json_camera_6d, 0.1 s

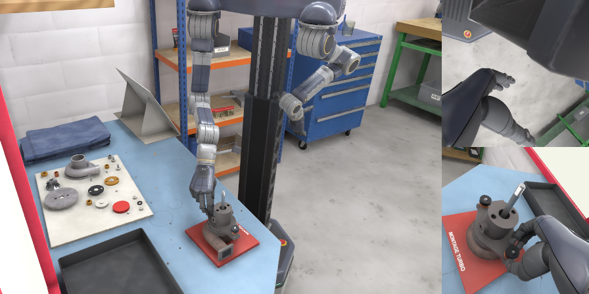R -35 195 1194, 11 87 47, -25 48 -84, 24, tips 13 28 124, 24 67 125, 5 65 125, -10 42 58, -22 41 52. L 376 -127 1593, 73 -20 66, 30 -77 -56, 96, tips 15 12 123, 21 -106 124, 4 -106 125, -13 -107 122, -28 -104 102. Base. Camera 869, 3 -86 -50
{"right": {"position": [-0.035, 0.195, 1.194], "rotation": [0.962, 0.024, -0.272, -0.249, 0.484, -0.839], "gripper": 0.024, "thumb": [0.013, 0.028, 0.124], "index": [0.024, 0.067, 0.125], "middle": [0.005, 0.065, 0.125], "ring": [-0.010, 0.042, 0.058], "little": [-0.022, 0.041, 0.052]}, "left": {"position": [0.376, -0.127, 1.593], "rotation": [-0.616, -0.607, 0.502, 0.300, -0.770, -0.563], "gripper": 0.096, "thumb": [0.015, 0.012, 0.123], "index": [0.021, -0.106, 0.124], "middle": [0.004, -0.106, 0.125], "ring": [-0.013, -0.107, 0.122], "little": [-0.028, -0.104, 0.102]}, "base": [0.000, 0.000, 0.000]}

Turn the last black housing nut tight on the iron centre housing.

{"right": {"position": [-0.035, 0.194, 1.193], "rotation": [0.992, -0.085, -0.097, -0.042, 0.502, -0.864], "gripper": 0.024, "thumb": [0.014, 0.027, 0.124], "index": [0.024, 0.067, 0.125], "middle": [0.006, 0.066, 0.125], "ring": [-0.010, 0.040, 0.061], "little": [-0.021, 0.039, 0.055]}, "left": {"position": [0.376, -0.127, 1.593], "rotation": [-0.616, -0.607, 0.502, 0.300, -0.770, -0.563], "gripper": 0.096, "thumb": [0.015, 0.012, 0.123], "index": [0.021, -0.106, 0.124], "middle": [0.004, -0.106, 0.125], "ring": [-0.013, -0.107, 0.122], "little": [-0.028, -0.104, 0.102]}, "base": [0.000, 0.000, 0.000]}
